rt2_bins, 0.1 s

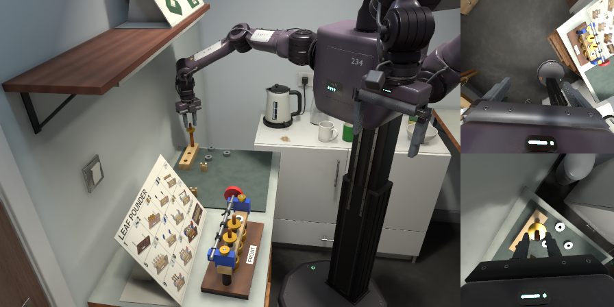R 253 -735 165, 0 0 -100, -99 12 0, 33. L 431 297 576, 0 0 -100, 0 -100 0, 110. Base. Camera 1044 599 930, -52 -68 -52, -78 63 -4

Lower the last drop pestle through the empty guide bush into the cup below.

0 128 128 126 128 128 128 179 128 128 128 128 128 128 0 128 128 128
